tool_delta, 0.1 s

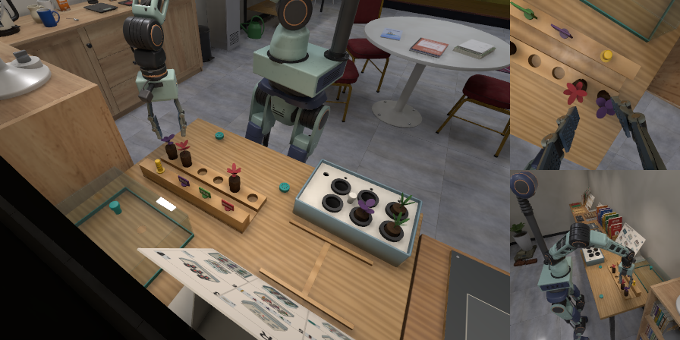R -250 498 633, 1 100 -1, -98 1 -19, 60. Camera 644, 2 73 69, 100 -3 0

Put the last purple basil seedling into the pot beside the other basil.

R488517501499499498500
